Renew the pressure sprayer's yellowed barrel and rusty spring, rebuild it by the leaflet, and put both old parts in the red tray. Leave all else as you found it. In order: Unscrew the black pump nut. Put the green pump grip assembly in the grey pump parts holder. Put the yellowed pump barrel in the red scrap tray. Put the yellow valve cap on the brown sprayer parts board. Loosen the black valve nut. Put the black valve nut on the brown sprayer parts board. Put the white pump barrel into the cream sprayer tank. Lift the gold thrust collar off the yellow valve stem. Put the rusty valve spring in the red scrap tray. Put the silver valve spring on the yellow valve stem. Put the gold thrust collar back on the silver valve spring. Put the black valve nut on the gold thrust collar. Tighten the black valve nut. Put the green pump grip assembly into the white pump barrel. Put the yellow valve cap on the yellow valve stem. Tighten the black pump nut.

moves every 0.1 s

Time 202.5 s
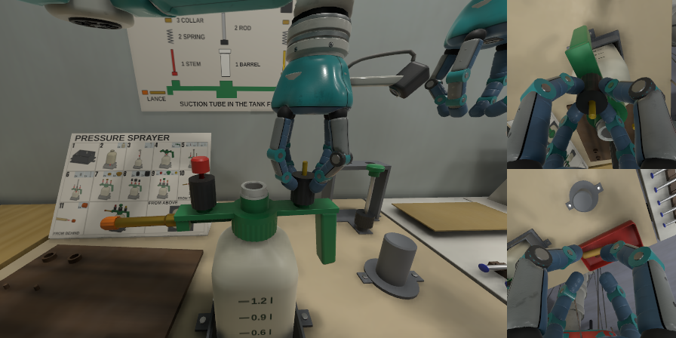C517 R575495311500600500532500405029t500479623i521500623m500521623r479500623e610439247 L520517300500600500547500412024t500519623i519500623m500482623r481500623e450457319 E522517

L499498499500507500500
L500499499500507500500e501496499
L499499500500507500500
L499498500500507500500t500486493i482501491m500517491r519501490
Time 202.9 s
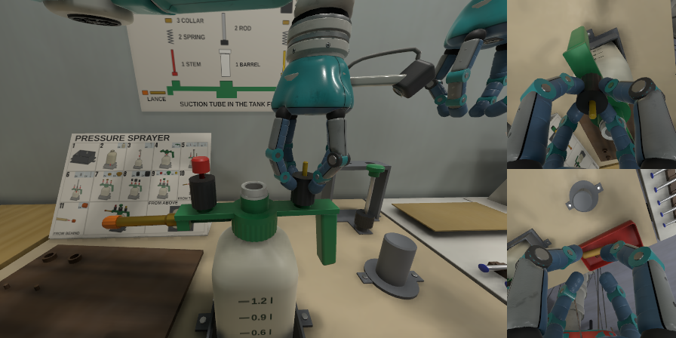C517 R575495311500600500532500405029t500479623i521500623m500521623r479500623e610439247 L520517300500600500539500408024t500519623i519500623m500482622r481500623e450456319 E522517

L499498500500507500500
L499499500500507500500
L499498500501507500500
L499498500501507500500
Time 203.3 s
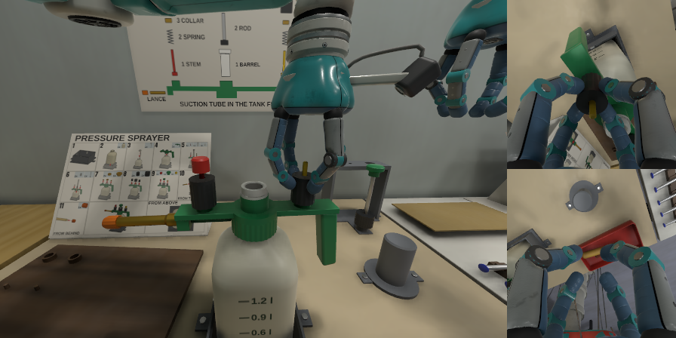C517 R575495311500600500532500405029t500479623i521500623m500521623r479500623e610439247 L520517300500600500530500405024t500519623i519500623m500482622r481500623e450457319 E522517

L499499500500507500500
L499499500500507500500
L499498500500507500500i482501491m499517492r519501490
L499498500500507500500i482501491m499517492r519501490
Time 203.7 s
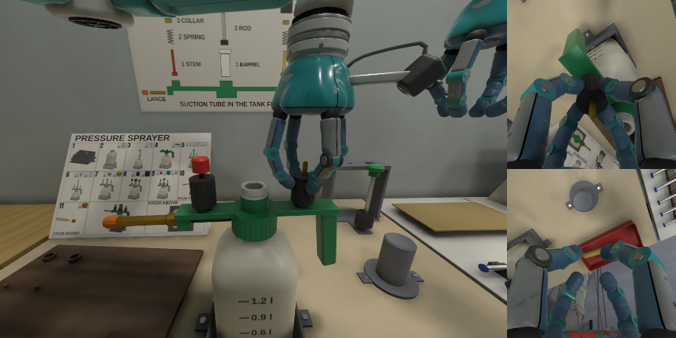C517 R575495311500600500532500405029t500479623i521500623m500521623r479500623e610439247 L520517300500600500523500403024t500519623i519500623m500482622r481500623e450457319 E522517

L499499500500499500500i482502491m499517492r519502490
Li482502491m499517492r519502490
Li482502491m499517492r519502490
Li482502491m499517492r519502490
Li482502491m499517492r519502490
Lt500488494i485502493m499513494r516502492
Lt500495498i494501498m500505498r506501498
Lt500501500i501500500m500499500r499500500
Lt500502500i502500500m500498500r498500500
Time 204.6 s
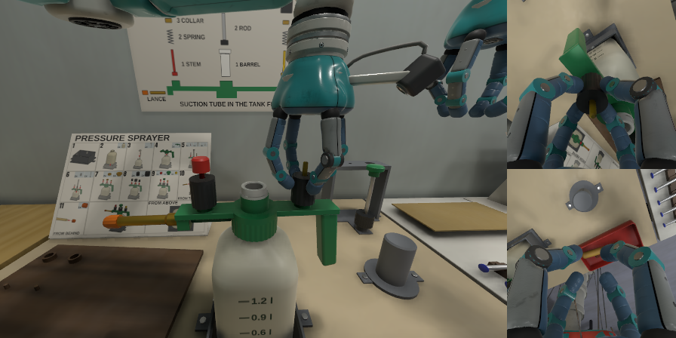C517 R575495311500600500532500405029t500479623i521500623m500521623r479500623e610439247 L520517300500600500524500403027t500521624i520500623m500481623r480500623e450457319 E522517

Lt500503500i503500500m500497500r497500500
L500499499t500503500i504500500m500496500r496500500
Lt500504499i505500500m500495500r495500500
Lm500495500
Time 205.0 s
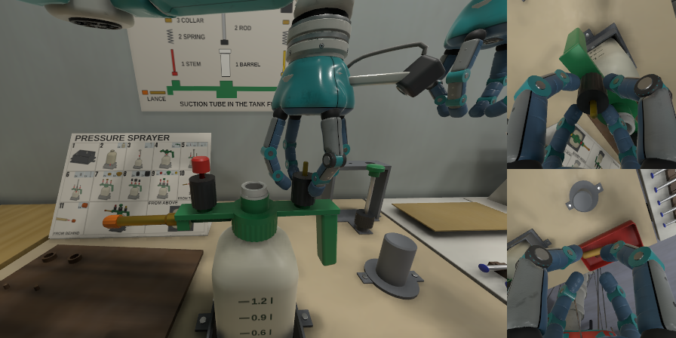C517 R575495311500600500532500405029t500479623i521500623m500521623r479500623e610439247 L520517300500600500523500403036t500525623i525500623m500476623r476500623e450457319 E522517

Lt500502500
hold
L499497499r499500500
L499490499
L500481499
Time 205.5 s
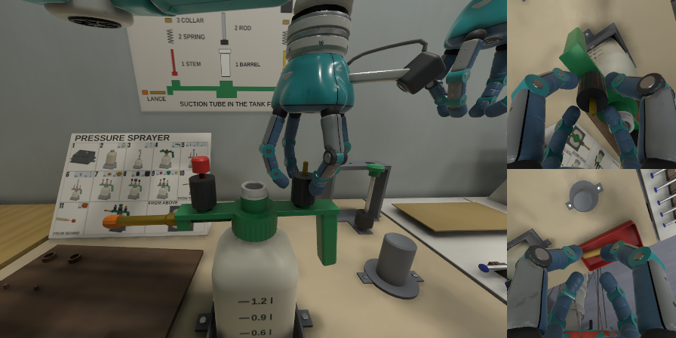C517 R575495311500600500532500405029t500479623i521500623m500521623r479500623e610439247 L520515300500600500523500403040t500527623i526500623m500474623r474500623e450456319 E522517

L500476499
L499475499
L492476500500497500500
L484478500500494500500
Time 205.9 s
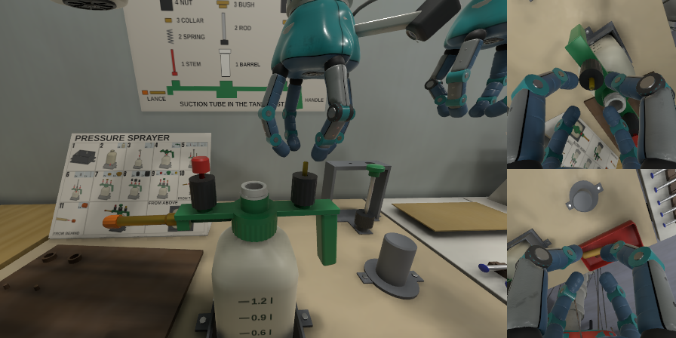C517 R575495311500600500532500405029t500479623i521500623m500521623r479500623e610439247 L519505300500600500525500403040t500527623i526500623m500474623r474500623e448451318 E522517

L475482501501494500500
L471486501500495500500
L479492501500497500500
hold
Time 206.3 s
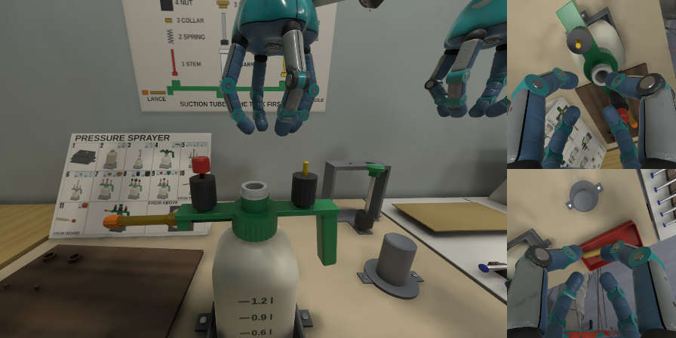C517 R575495311500600500532500405029t500479623i521500623m500521623r479500623e610439247 L509500301501600500532500405040t500527623i526500623m500474623r474500623e438448318 E522517

L500498499500500501500
hold
hold
L499499499 B500500507
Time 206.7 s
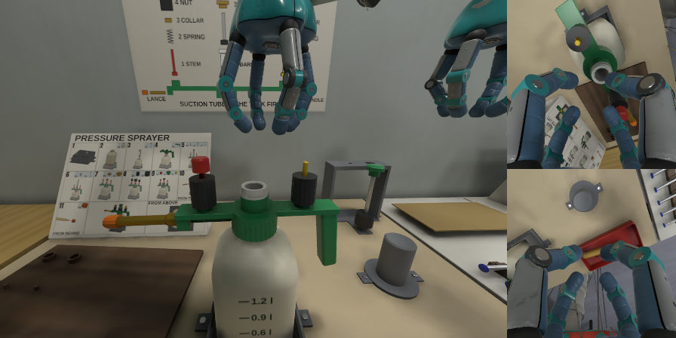C517 R575495311500600500532500405029t500479623i521500623m500521623r479500623e610439247 L509500301500600500532500405040t500527623i526500623m500474623r474500623e438448318 E522517

B500500521
L499499499 B500500539
R497498499 B500501553
B500503562
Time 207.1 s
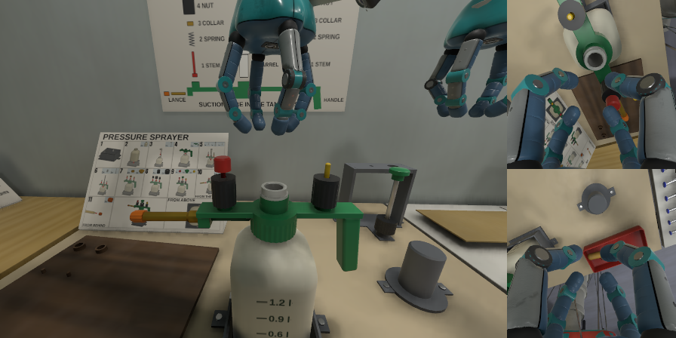C517 R575495311500600500532500405029t500479623i521500623m500521623r479500623e610439248 L509500301500600500532500405040t500527623i526500623m500474623r474500623e438448318 E522517

B500505567
R500499500 L499499500 B500507567
B500510561
B500513553
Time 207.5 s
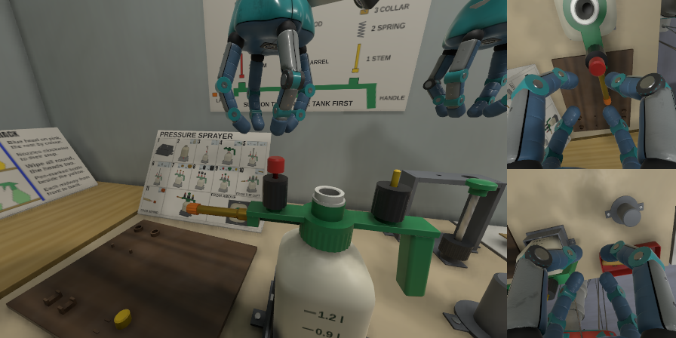C517 R575495311500600500532500405029t500479623i521500623m500521623r479500623e610439248 L508500301500600500532500405040t500527623i526500623m500474623r474500623e438448318 E522517

B500515540
B499517522
L501498498 B498518508
R501498497
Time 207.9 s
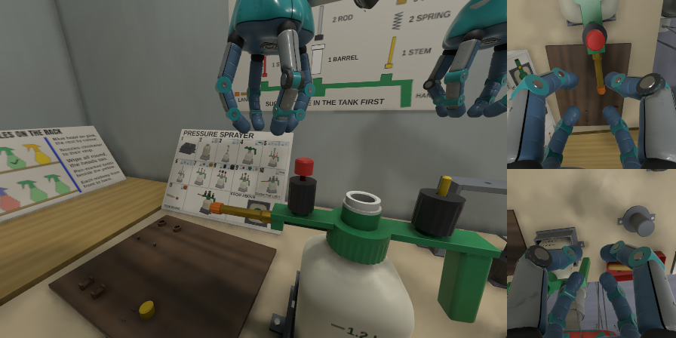C517 R575495311500600499532499405029t500479623i521500623m500521623r479500623e609439247 L508500301500600500532500405040t500527623i526500623m500474623r474500623e438448318 E522517

L500498498
hold
hold
hold
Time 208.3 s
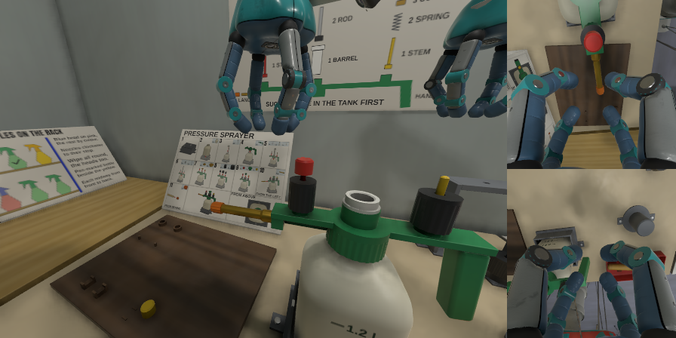C517 R575495311500600500532500405029t500479623i521500623m500521623r479500623e610439247 L509500301500600500532500405040t500527623i526500623m500474623r474500623e438448318 E522517

R499498498
hold
hold
B500500500
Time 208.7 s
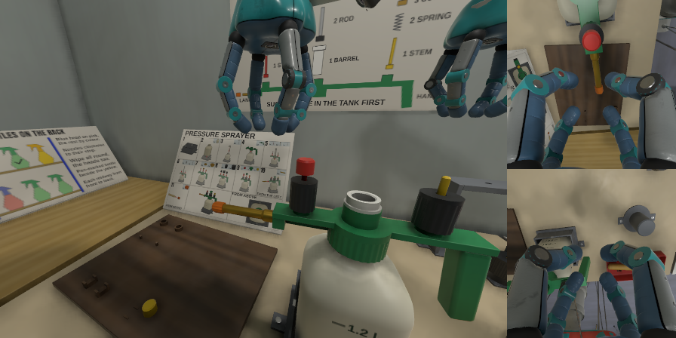C517 R575495311500600500532500405029t500479623i521500623m500521623r479500623e610439247 L509500301500600500532500405040t500527623i526500623m500474623r474500623e438448318 E522517

E490500
E466500
E436500
E417500
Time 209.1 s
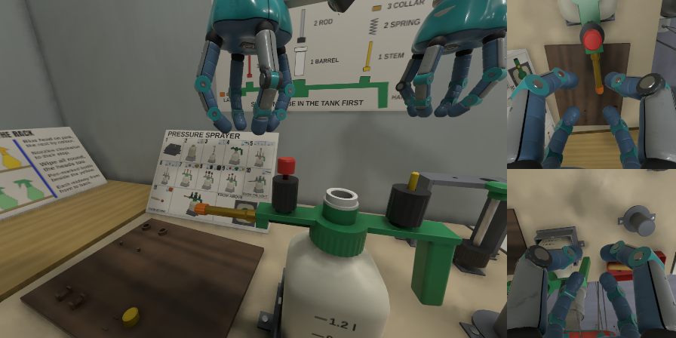C517 R565495319500600500542500409029t500479623i521500623m500521623r479500623e607439259 L500500301500600500543500410040t500527623i526500623m500474623r474500623e428448310 E515517

E418500
E441500
hold
hold
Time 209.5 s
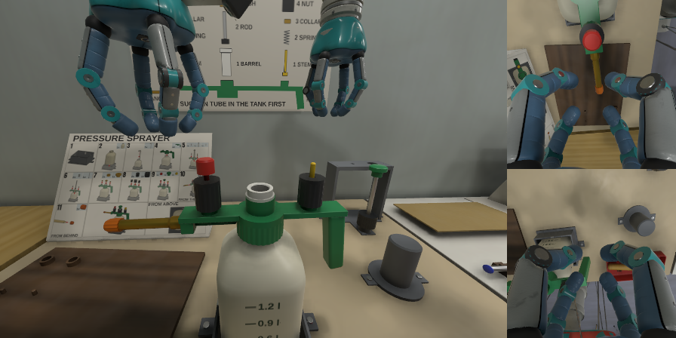C517 R536495332500600500566500425029t500479623i521500623m500521623r479500623e593439287 L479500297500600500566500425040t500527623i526500623m500474623r474500623e407448285 E499517

hold
hold
hold
hold
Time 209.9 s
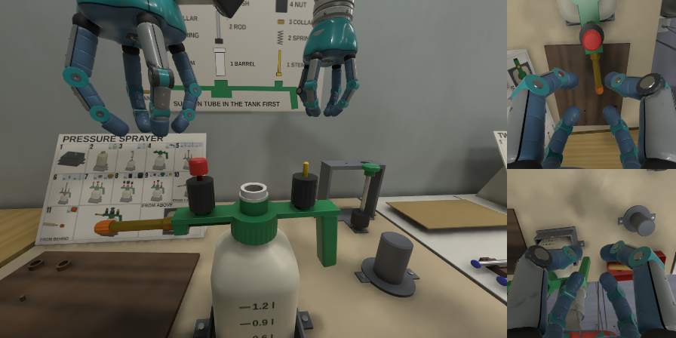C517 R534495333500600500567500426029t500479623i521500623m500521623r479500623e592439288 L478500296500600500568500426040t500527623i526500623m500474623r474500623e406448283 E498517

R510503504500496500500t500498500i502500500m500502500r498500500 L489506494t500497500i498500500m500501500r502500500
R520508510500491500500t500490500i511500500m500511500r489500500 L477515489500499500500t500497499i496500499m500503499r504500499
R530514517500486500500t500489500i511500500r489500500 L465523484t500493497i489500496m500510497r511500496
R538517522500481500500 L456529480500498500500t500498499i498500499m500502499r502500499
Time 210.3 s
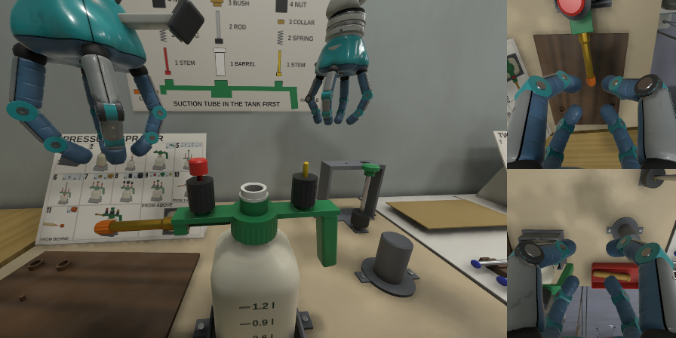C517 R544500339500600500578500438047t500469623i530500623m500530623r470500623e596442289 L466508292500600500568500427029t500522621i520500621m500479621r480500621e397452280 E498517

R544520524500476500500 L452533477500498500500t500494499i493500498m500507498r507500498
R545521526501473500500 L452535477500498500500t500501501i501500501m500499501r499500501
R546521527501472500500 L455538479500497500500t500496499i493500498m500507498r507500498
R546521526500472500500 L459543481500497500500t500504501i505500502m500495502r495500502e467516468
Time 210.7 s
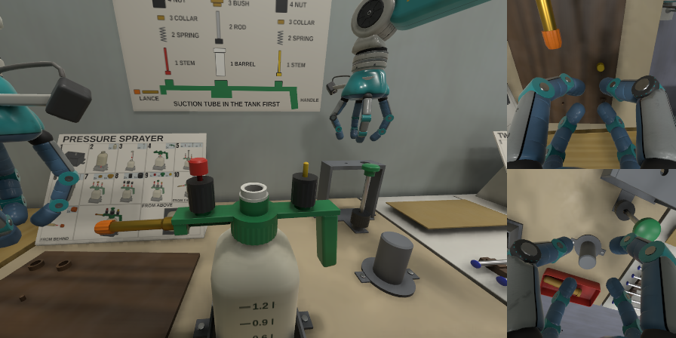C517 R564510350500600500596500472051t500467623i532500623m500532623r468500623e603451289 L446524283500600501571500430024t500519621i517500621m500482621r483500621e378459267 E498517

R542519524500476500500 L465549483499498500500i506500502m500495502
R536516520500480500500 L472553486500498500500
R528512516501485500500 L482554491500498500500t500502501
R520508511501491500500 L490552495500498500500
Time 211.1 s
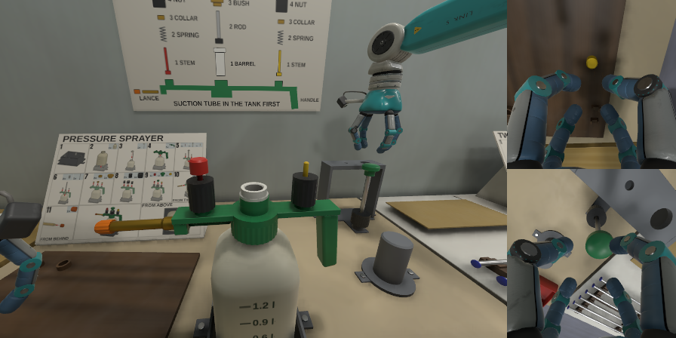C517 R578517359500600500600500498051t500467623i532500623m500532623r468500623e604458291 L436547278500600500573500432034t500524623i523500623m500477623r477500623e370470258 E498517

R511504506500496500500 L496542497
R502500502500498500500 L499529498501499500500
L500515499
hold
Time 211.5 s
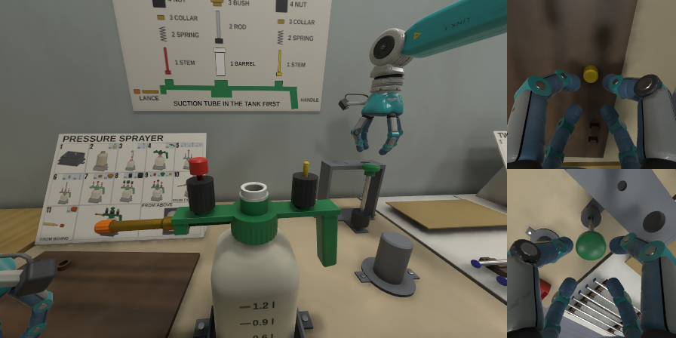C517 R580517360500600500600500501051t500467623i532500623m500532623r468500623e604460291 L436559278500600501574500433034t500524623i524500623m500476623r477500623e370479259 E498517

hold
hold
hold
R501507497 L499508500
